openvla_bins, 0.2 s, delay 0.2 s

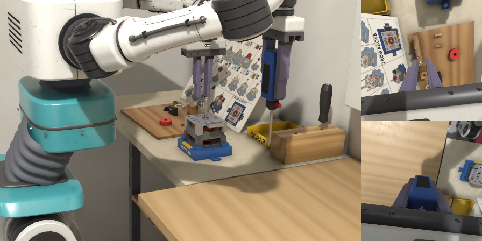R 204 -67 1273, -2 95 31, -41 -29 86, 42. L 65 -85 1773, -2 95 30, -91 11 -40, 21. Base. Camera 575, 2 -95 -31

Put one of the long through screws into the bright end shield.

128 128 128 128 128 128 55 128 128 129 128 129 129 41 128 128 128
